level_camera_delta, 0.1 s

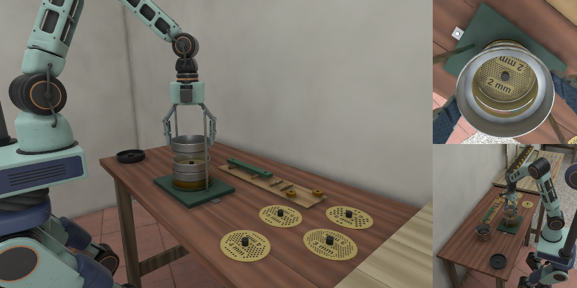R -85 219 803, 0 100 1, 100 0 -4, 119. Base. Camera 373, -1 27 96, 100 2 0

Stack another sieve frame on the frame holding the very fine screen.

R501512501500500500490 B500500500
